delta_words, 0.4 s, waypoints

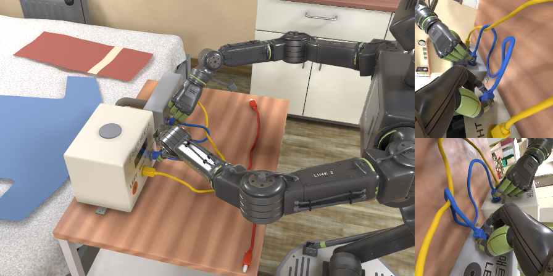R -96 908 1111, -51 85 11, -22 -1 -97, 5, tips 17 33 124, 16 61 125, 6 45 63, -10 43 56, -22 42 51. L -136 908 952, -54 82 18, -29 2 -96, 5, tips 20 -34 124, 16 -61 125, 7 -45 62, -10 -43 55, -22 -42 50. Base. Camera 1809, 0 66 75, 100 0 0

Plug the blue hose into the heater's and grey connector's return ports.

R left 12 down 2 away 9 tipaway 0 close 5t503534483i507466482m500500500r500499499l500500500 L left 19 down 1 near 4 ccw 1 tipleft 1 close 5t500466483i506535482m500500500r500501500l500500500 B500500500
